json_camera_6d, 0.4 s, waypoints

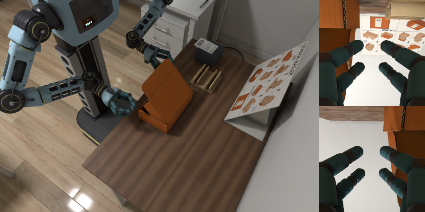R -126 15 1004, 82 57 -8, 53 -70 48, 21, tips 18 -19 131, 19 19 131, -19 19 131, -19 -18 131. L 44 -203 1155, 81 58 -7, 54 -69 47, 22, tips 18 19 131, 19 -19 131, -19 -19 131, -19 18 131. Base. Camera 1776, 1 -54 -84
{"right": {"position": [-0.126, 0.015, 1.004], "rotation": [-0.216, 0.436, 0.874, 0.532, -0.698, 0.480], "gripper": 0.021, "thumb": [0.018, -0.019, 0.131], "index": [0.019, 0.019, 0.131], "middle": [-0.019, 0.019, 0.131], "ring": [-0.019, -0.018, 0.131]}, "left": {"position": [0.044, -0.203, 1.155], "rotation": [-0.224, 0.419, 0.880, 0.545, -0.695, 0.470], "gripper": 0.022, "thumb": [0.018, 0.019, 0.131], "index": [0.019, -0.019, 0.131], "middle": [-0.019, -0.019, 0.131], "ring": [-0.019, 0.018, 0.131]}, "base": [0.000, 0.000, 0.000]}

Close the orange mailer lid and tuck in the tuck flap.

{"right": {"position": [-0.091, 0.034, 0.954], "rotation": [-0.464, 0.505, 0.728, 0.307, -0.679, 0.667], "gripper": 0.060, "thumb": [0.018, -0.038, 0.131], "index": [0.019, 0.038, 0.131], "middle": [-0.019, 0.038, 0.131], "ring": [-0.019, -0.038, 0.131]}, "left": {"position": [0.060, -0.190, 1.172], "rotation": [-0.518, 0.296, 0.802, 0.538, -0.617, 0.575], "gripper": 0.054, "thumb": [0.018, 0.035, 0.131], "index": [0.019, -0.035, 0.131], "middle": [-0.019, -0.036, 0.131], "ring": [-0.019, 0.035, 0.131]}, "base": [0.000, 0.000, 0.000]}
